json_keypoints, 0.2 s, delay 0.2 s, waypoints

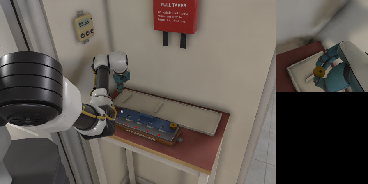R 619 -316 953, 0 0 -100, 100 -5 0, 19, tips 15 29 124, 24 63 126, 6 63 125, -10 40 59, -21 40 54. Base. Camera -312 -335 1525, 84 -6 -54, -11 -99 -6
{"arm": {"points": [618.3, -315.6, 1073.3, 599.5, -314.8, 953.2, 638.3, -316.7, 953.4], "thumb": [14.6, 28.9, 124.1], "index": [24.0, 62.9, 125.9], "middle": [5.6, 62.5, 125.0], "ring": [-9.7, 40.1, 58.8], "little": [-21.2, 39.7, 53.5]}, "base": [0.0, 0.0, 0.000]}

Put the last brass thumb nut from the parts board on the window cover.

{"arm": {"points": [513.2, -314.8, 1080.0, 502.7, -320.6, 960.0, 524.2, -309.1, 960.1], "thumb": [16.6, 46.4, 118.2], "index": [22.1, 52.1, 122.8], "middle": [5.5, 54.8, 122.1], "ring": [-9.7, 40.9, 57.1], "little": [-21.4, 41.2, 50.8]}}
